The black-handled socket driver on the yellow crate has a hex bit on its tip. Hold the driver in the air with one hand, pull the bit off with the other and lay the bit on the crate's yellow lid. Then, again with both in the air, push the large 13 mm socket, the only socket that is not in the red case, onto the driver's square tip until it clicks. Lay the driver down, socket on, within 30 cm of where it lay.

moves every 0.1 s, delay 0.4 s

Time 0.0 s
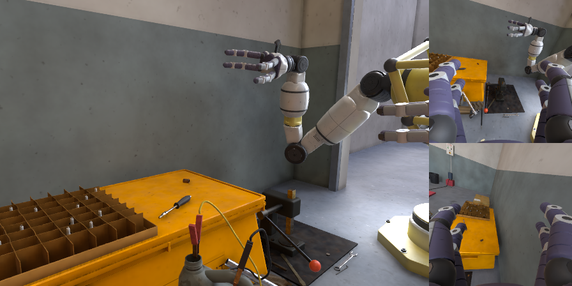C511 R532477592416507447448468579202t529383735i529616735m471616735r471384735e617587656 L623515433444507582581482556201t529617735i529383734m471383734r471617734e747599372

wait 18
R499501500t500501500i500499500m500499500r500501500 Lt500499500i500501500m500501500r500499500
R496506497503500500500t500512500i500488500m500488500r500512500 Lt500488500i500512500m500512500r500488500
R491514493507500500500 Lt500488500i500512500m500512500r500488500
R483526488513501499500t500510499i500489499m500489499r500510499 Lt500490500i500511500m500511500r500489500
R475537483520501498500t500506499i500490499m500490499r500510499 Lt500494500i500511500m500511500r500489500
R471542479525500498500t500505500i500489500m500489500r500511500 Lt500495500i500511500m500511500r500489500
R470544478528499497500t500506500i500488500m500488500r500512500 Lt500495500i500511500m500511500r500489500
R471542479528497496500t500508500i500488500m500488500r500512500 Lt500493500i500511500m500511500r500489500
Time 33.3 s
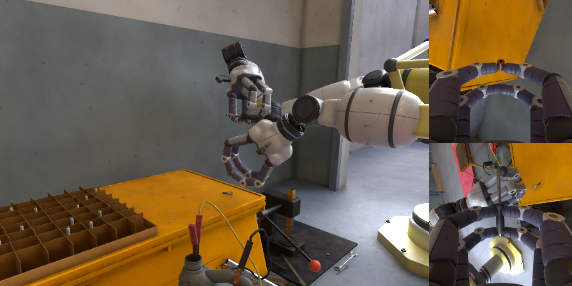C511 R537530521518575437462565566008t530483709i529516709m471518709r471482709e578538649 L518571503434562541449422537009t530518711i529483711m471490709r471510709e665518393

L494483496469522530500e503480490
R500500500 L494482496469519529500e503484492
L494479497468518530500e503489494
L495481497468516529500
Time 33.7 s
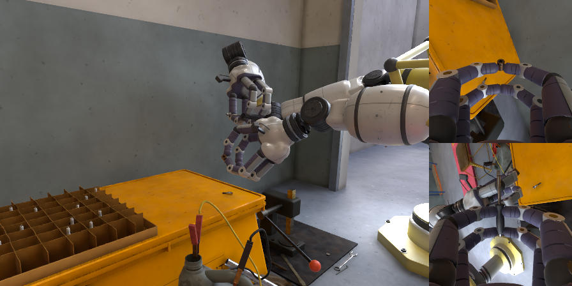C511 R537530521518575437462565566008t530483709i529516709m471518709r471482709e578538649 L515563501425550544504437578009t530518711i529483711m471490709r471510709e666509387

L494481497466515530500e505518493
L494480497467513530500e507538493
L493481497467511530500e508551496
L492479497467509531500e509555500
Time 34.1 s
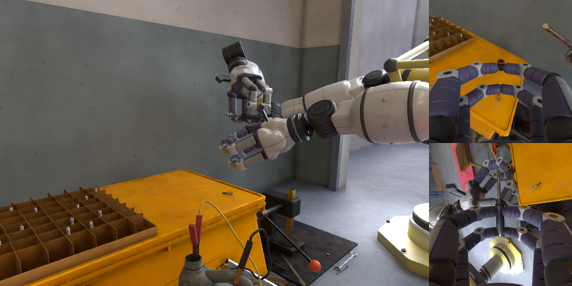C511 R537530521518575437462565566008t530483709i529516709m471518709r471482709e578538649 L513554500418536545545491589009t530518711i529483711m471490709r471510709e668504384

L493483498472506526500e508556505
L494486499477504522500e509561509
L495488499480503520500e510562514
L494487499480502520500e510563519
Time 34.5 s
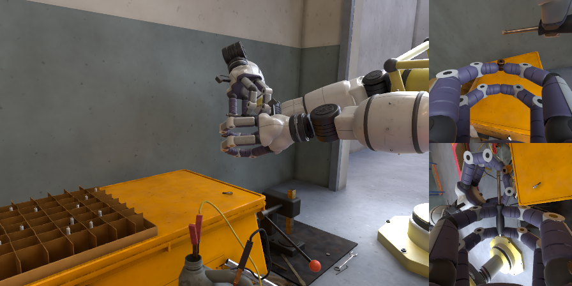C511 R537530521518575437462565566008t530483709i529516709m471518709r471482709e578538649 L510545499414523545550555567009t530518711i529483711m471490709r471510709e670517383

L494485499479501520500e510561524
L493488499478500520500e509557527
L492483499478499521500e508551531
L491477502477499521500e505543535
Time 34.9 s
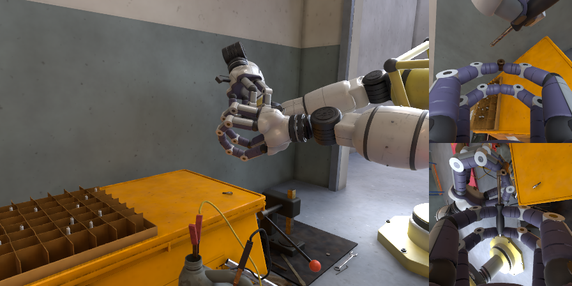C511 R537530521518575437462565566008t530483709i529516709m471518709r471482709e578538649 L508540498412514545535583543009t530518711i529483711m471490709r471510709e672531385

L492476504481498518500e502532532
L496481506491498510500e500519523
L500487506e500511515
L502492505e500508509
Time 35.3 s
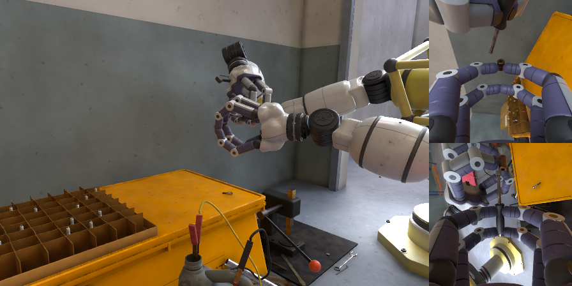C511 R537530521518575437462565566008t530483709i529516709m471518709r471482709e578538649 L505532498410504544509599510009t530518711i529483711m471490709r471510709e674549393

Lt500490494i500515492m500512493r500488493e501506506
Lt500492495i500513493m500510495r500490495
Li500512493
Ri500464471 Lt500493496i500510495m500508496r500492496
